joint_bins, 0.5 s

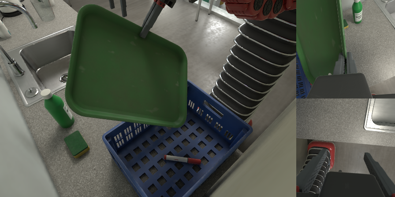R joints 75 37 -31 5 23 -39 -2, 603 -382 341, 0 0 -100, 0 -100 0, 80. L joints -67 23 32 20 21 -40 6, 680 -113 397, 60 -11 -80, -32 -94 -11, 3. Torso joints 846. Camera 969 286 709, -37 -49 -79, -78 63 -3

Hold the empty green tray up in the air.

128 128 128 128 128 128 128 255 114 133 126 122 99 129 109 0 128
